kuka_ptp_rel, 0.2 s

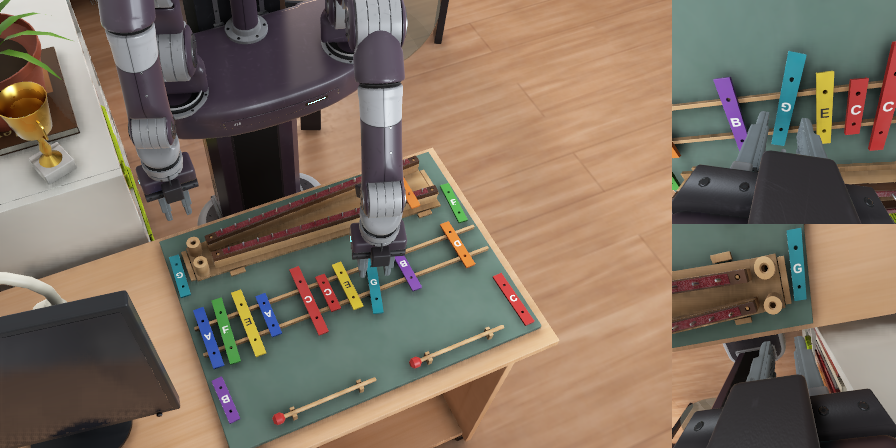R joints 20 0 30 137 0 13 -20, 255 -260 119, 1 0 -100, -1 -100 0, 26. L joints -18 40 24 79 0 37 0, 488 46 60, 0 0 -100, -31 -95 0, 36. Torso joints 646. Base. Camera 1063 -299 1189, -51 23 -83, 40 92 1

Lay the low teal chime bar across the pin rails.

R: PTP_REL {A1 0.04, A2 0.00, A3 0.01, A4 0.00, A5 0.03, A6 -0.02, A7 -0.08}
L: PTP_REL {A1 -0.17, A2 1.96, A3 0.51, A4 -0.97, A5 -0.38, A6 -1.27, A7 0.45}
L: GRIP(28.8)
